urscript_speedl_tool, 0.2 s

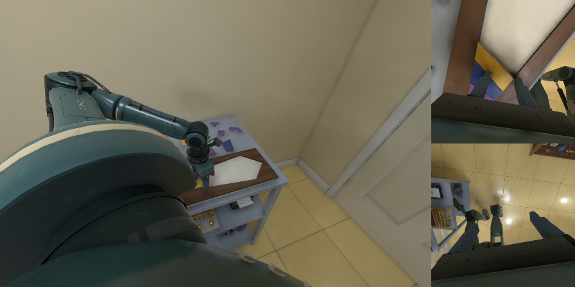R 393 205 -113, 0 100 0, 62 0 -78, 110. L -52 466 344, 0 100 0, 53 0 -85, 52. Base. Head 52 40. Camera 501, 0 64 77, 100 0 0

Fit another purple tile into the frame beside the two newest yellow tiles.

speedl(in_tool([0.000, 0.000, 0.000, 0.00, 0.00, 0.00]), a=5) # right
rq_move(0) # right
speedl(in_tool([0.000, 0.000, 0.000, 0.00, 0.00, 0.00]), a=5) # left
rq_move(118) # left
set_base([0.000, 0.000, 0.00])
set_head([0.00, 0.00])
